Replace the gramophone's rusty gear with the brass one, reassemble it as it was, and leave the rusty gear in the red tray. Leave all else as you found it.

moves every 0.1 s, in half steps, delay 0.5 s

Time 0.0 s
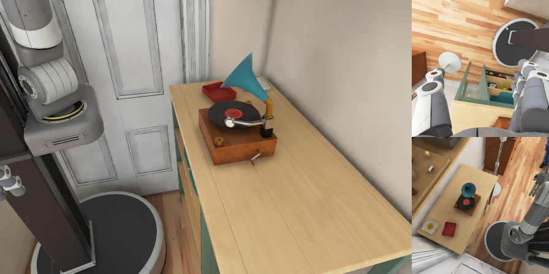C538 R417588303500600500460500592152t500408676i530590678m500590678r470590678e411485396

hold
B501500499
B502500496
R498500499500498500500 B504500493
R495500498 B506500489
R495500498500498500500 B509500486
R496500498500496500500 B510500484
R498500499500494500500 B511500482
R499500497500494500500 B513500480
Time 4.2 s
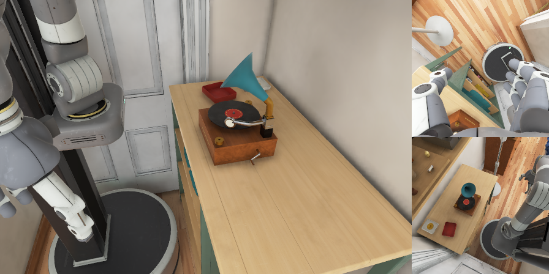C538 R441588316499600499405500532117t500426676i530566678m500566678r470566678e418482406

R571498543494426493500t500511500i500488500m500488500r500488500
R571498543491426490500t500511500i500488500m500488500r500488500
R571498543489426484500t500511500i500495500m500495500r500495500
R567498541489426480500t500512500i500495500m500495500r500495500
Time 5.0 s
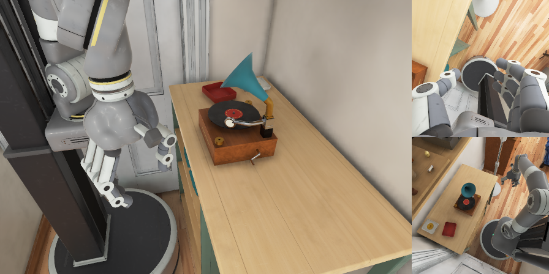C538 R474587335508600495434501425069t500446676i530538678m500538678r470538678e413481412

R555500529503442473500t500502500i500499500m500499500r500499500
R554500526508444473500t500514497i500493498m500493498r500493498
R552500526510444474500t500505500i500501500m500501500r500500499
R554500526512444473500t500508498i500497499m500496499r500496499
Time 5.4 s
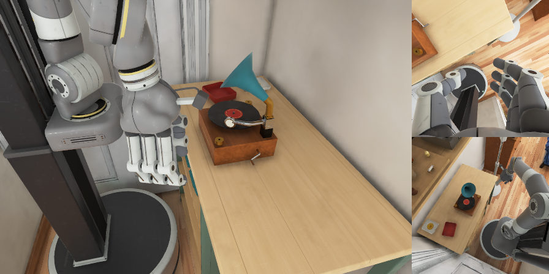C538 R489587344526597499484503401053t500459676i530535678m500535678r470535678e412481413

R557500525514444473500t500497501i500504501m500503501r500504501
R563500526518440475500
R568502530524434476500r500503501
R569504531527432479500
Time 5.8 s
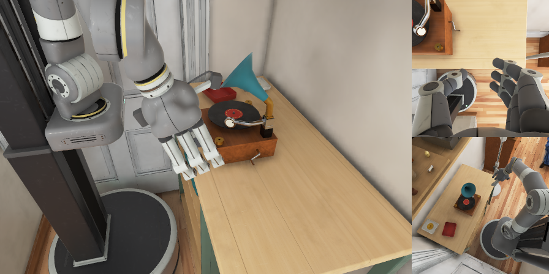C538 R503587352542589520536504407042t500466675i530531677m500531677r470531677e421482409

R570502529530434483500m500501500
R568502530531438485500
R566504529530440487500
R560504527529444489500
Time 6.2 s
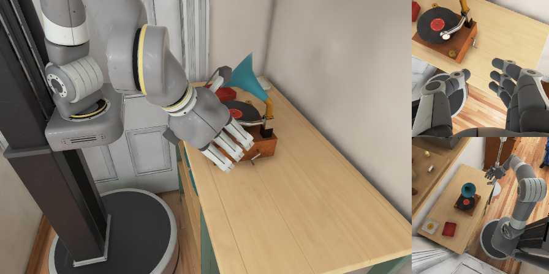C538 R515586359542578546571504429046t500464675i530534678m500533678r470534678e440489398

R553504524527454494500
R545506522522462499500
R543510526522466499500
R548528539530476502500
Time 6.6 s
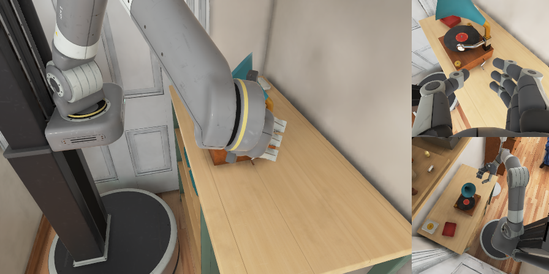C538 R529586366520561577596503473048t500463676i530535678m500534678r470534678e459506379

R550548549537486506500
R543552550536494507500e536616474
R532544541530498507500e520596480
R516524523518502504500e508554486
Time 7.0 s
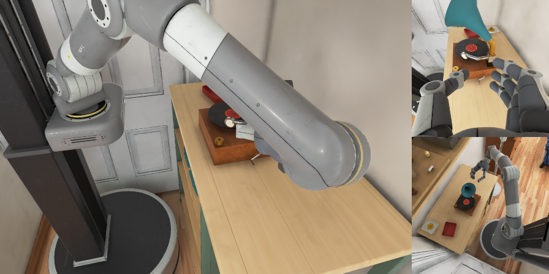C538 R540587373492546589600500509048t500463676i530535678m500534678r470534678e471528366

R506508507506502501500
hold
hold
hold
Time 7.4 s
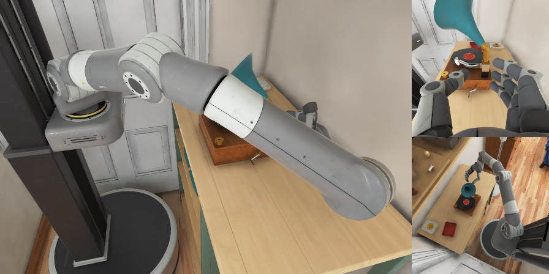C538 R550597384480520596598500520048t500463676i530535678m500534678r470534678e479553360

hold
hold
R498506523e497482503
R497512547e494466508
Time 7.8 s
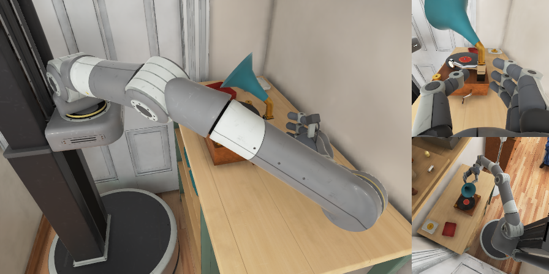C538 R551598385481517597598500519048t500463676i530535678m500534678r470534678e480556359

R494512558e498456519
R492510558e501454527
R492508547e499464522
R493506534
R497502516
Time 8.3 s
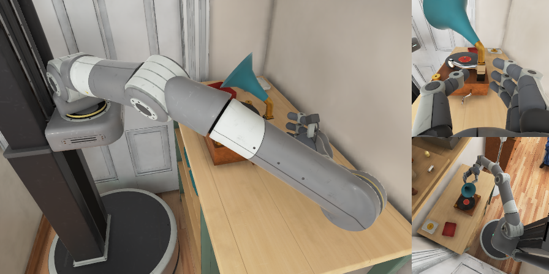C538 R551599388481517597598500519048t500463676i530535678m500534678r470534678e479552360

hold
hold
R499502502t500504500i500495500m500495500r500495500
hold
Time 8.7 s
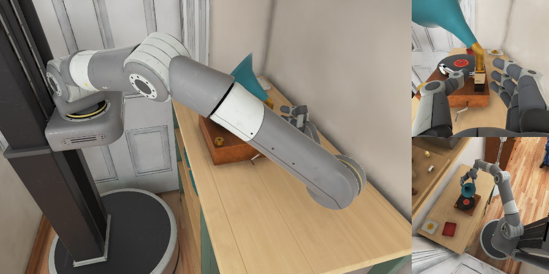C538 R549601400481517597598500519048t500463676i530535678m500534678r470534678e479545364

Ri500495500m500495500r500495500
Rt500504500i500495500m500495500r500495500
Rt500504500i500495500m500495500r500495500
Rt500504500i500495500m500495500r500495500
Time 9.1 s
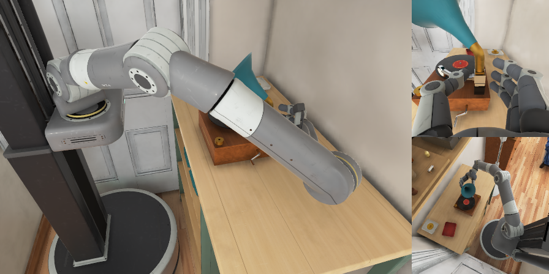C538 R549601401481517597598500519047t500464675i530534678m500534678r470534678e479544364

Rt500505500i500495500m500495500r500495500
Ri500495500m500495500r500495500
Rt500505500i500495500m500495500r500495500
Rt500505500i500495500m500499500r500501500
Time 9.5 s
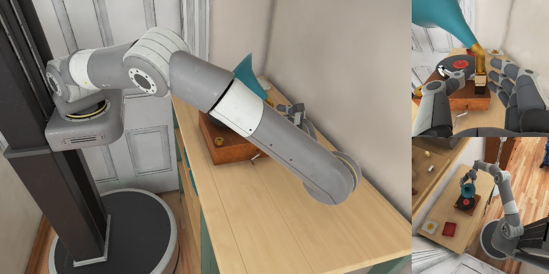C538 R549601401481517597598500519037t500466676i530527678m500527678r470527678e479544364

Rt500505500i500495500m500501500r500501500
Rt500505500i500495500m500501500
Rt500505500i500495500
Rt500506500i500499500
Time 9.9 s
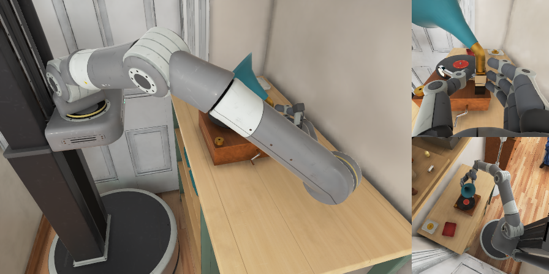C538 R549601401481517597598500519030t500469676i530521678m500522678r470523678e479544364

Rt500506500
Rt500506500
Rt500507500
Rt500507498i500495499m500496499r500496499
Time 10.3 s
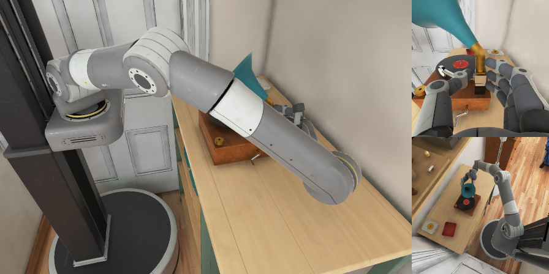C538 R549601401481517597598500519028t500472676i530517678m500524678r470525678e479544364

Rt500519492i500489496m500489497r500489497
Rt500529485i500483493m500483494r500483494
Rt500531484i500482492m500483493r500482493
Rt500531485i500482493m500482494r500482494
R502498501t500530485r500482494
R502490501
R502482501
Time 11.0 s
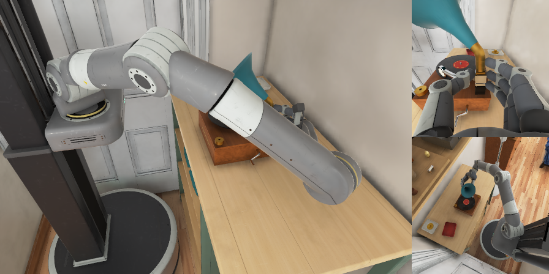C538 R549601401481517597598500519021t500477676i530516678m500522678r470523678e479544364

R502476501
R502480501
R502488501
hold
hold
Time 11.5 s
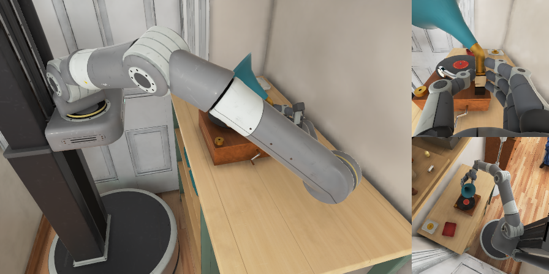C538 R549599401481518597598500519019t500478675i530515678m500521678r470522678e479543365

hold
hold
hold
hold
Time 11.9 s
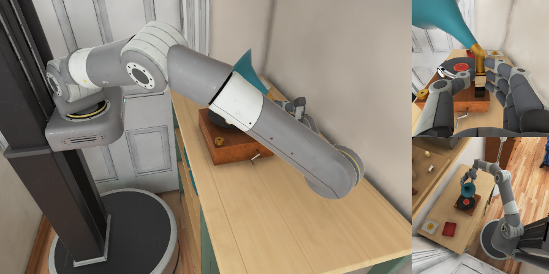C538 R549597401481518597598500519019t500478675i530515678m500521678r470522678e479542365

R502494501
R502488501
R502480501
R503472499500502500500
R503464497
R504464495496502500500
R514480484486508502500
R525500474475516506500
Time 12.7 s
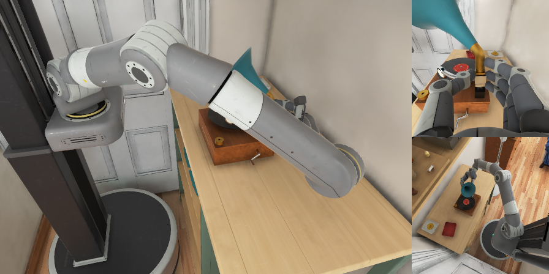C538 R549595401481518597598500519019t500478675i530515678m500521678r470523678e478541365

R532514468470520508500
R533520465468520508500
R533520465468522508500
R533522465465522509500
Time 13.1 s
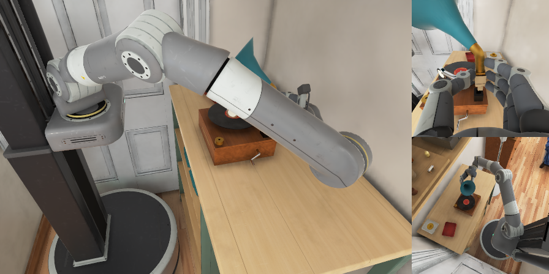C538 R552590398486525596599503514019t500478675i530515678m500521678r470523678e477536367

R535522465465522509500
R535522465465522509500
R535522465464522508500
R535522465464522508500
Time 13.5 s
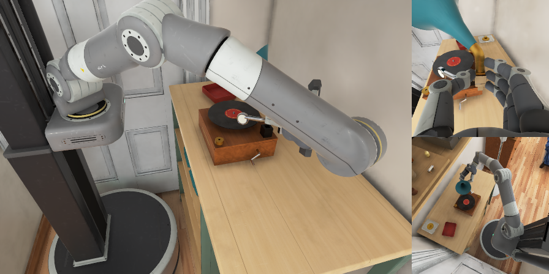C538 R559595390498547588599510497019t500478675i530515678m500521678r470523678e477531372

R534524467465522509500
R535530465466522511500
R537536466467522514500
R539544467469522515500
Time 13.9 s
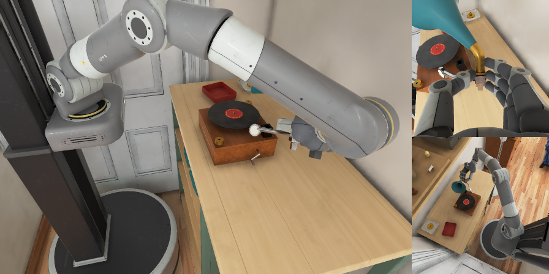C538 R567600383507569572597514478019t500478675i530515678m500521678r470523678e479527378

R536550468470520517500
R533550471475520517500
R522548481484514512500
R509544491491506505500
